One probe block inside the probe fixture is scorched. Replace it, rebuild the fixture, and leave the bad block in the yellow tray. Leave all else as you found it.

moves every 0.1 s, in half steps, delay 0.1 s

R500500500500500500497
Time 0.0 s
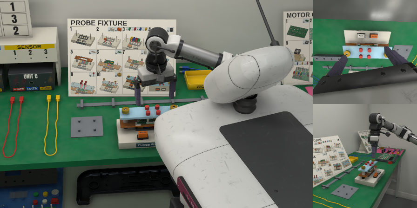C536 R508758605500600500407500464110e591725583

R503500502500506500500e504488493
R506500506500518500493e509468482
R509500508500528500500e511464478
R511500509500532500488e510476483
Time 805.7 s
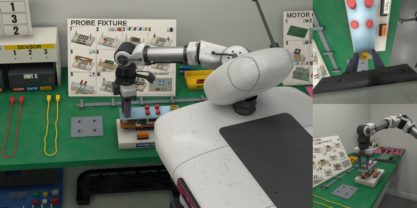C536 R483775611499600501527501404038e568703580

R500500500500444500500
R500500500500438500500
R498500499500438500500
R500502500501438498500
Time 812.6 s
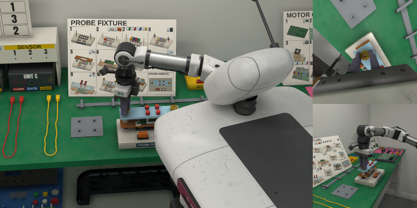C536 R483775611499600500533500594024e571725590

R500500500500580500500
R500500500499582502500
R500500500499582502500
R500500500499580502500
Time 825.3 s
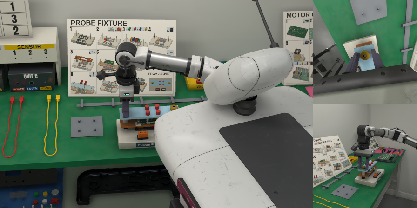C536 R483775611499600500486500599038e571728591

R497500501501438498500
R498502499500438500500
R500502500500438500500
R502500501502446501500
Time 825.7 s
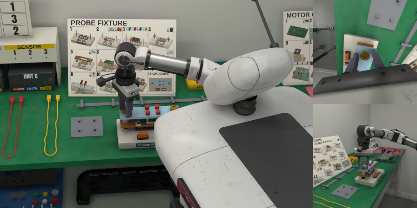C536 R483775611499600500444500583038e571731592

R500498500500468500500
R500500500
hold
hold
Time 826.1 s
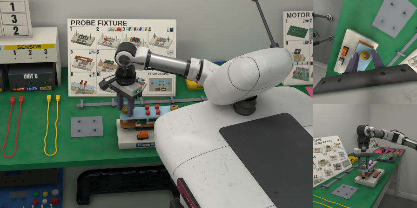C536 R483775611499600500428500570038e570733592

hold
hold
hold
R500500500500500500494
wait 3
R500500500500500500494
hold
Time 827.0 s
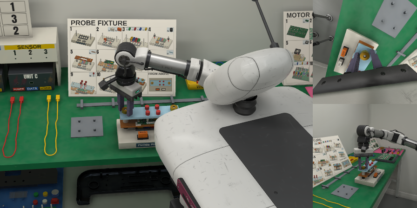C536 R483775611499600500428500570032e570733592

R500500500500500500494
hold
R500500500500500500494
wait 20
R500500500502502501500
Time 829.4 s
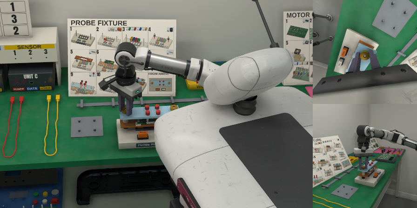C536 R483775611499600499428500570026e570733592

R500500500502510501500
R500500500500518500500
R500500500500522500500
R500500500500522500500
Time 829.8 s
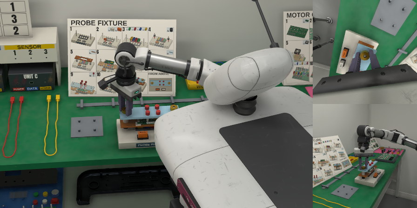C536 R483775611499600500435500576025e571732592

R500500500499522502500
R500500500499522502504
R500500500500522500500
R500500500500522500500
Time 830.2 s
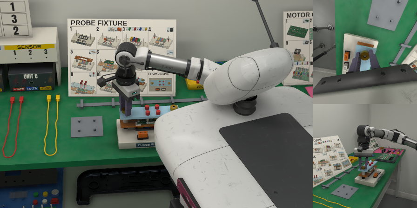C536 R483775611499600500448500585024e571731592

R500500500500498500500
hold
hold
hold
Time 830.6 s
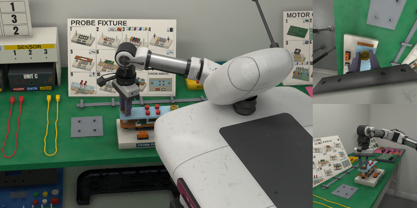C536 R483775611499600500449500586024e571731592

hold
R500500500500498500515
R500500500500498500514
hold
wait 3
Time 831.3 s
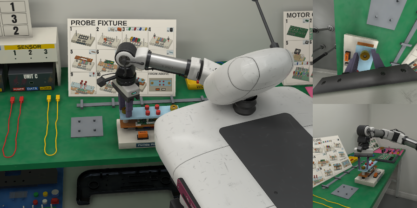C536 R483775611499600499449500586038e571731592

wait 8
R500494500
R500486500
R500478500
R501472498
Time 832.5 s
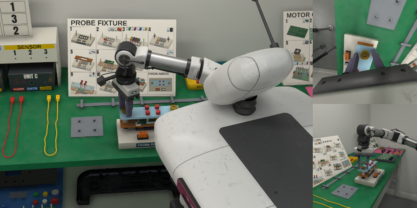C536 R483774611499600500448500586038e571731592

R501462498
R501452498500500500532
R501438494
R506430487
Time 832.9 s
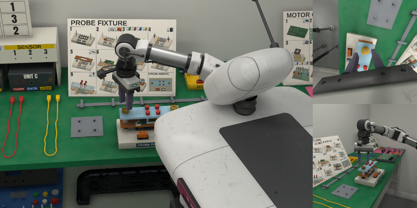C536 R483766611499600500448500586038e570727591

R513432475
R521440466
R521454466
R518468471
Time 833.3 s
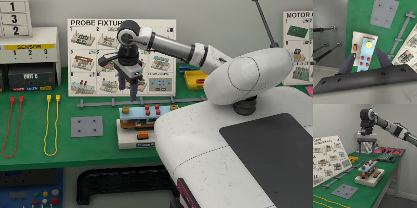C536 R486751606498600500448499586070e571720588

R511480478
R508488486
R504494493
hold
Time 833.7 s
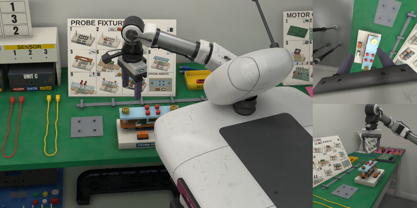C536 R489746601498600500449499586070e574717586

hold
hold
hold
hold
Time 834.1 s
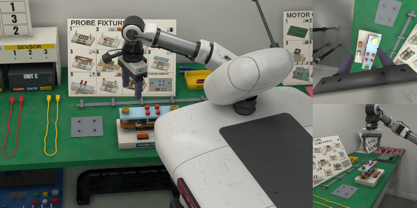C536 R489746601499600500448500586070e574717586

hold
hold
hold
hold
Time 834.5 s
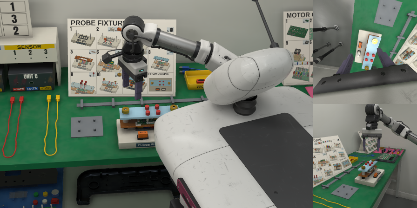C536 R489746601499600500448500586070e574717586

done
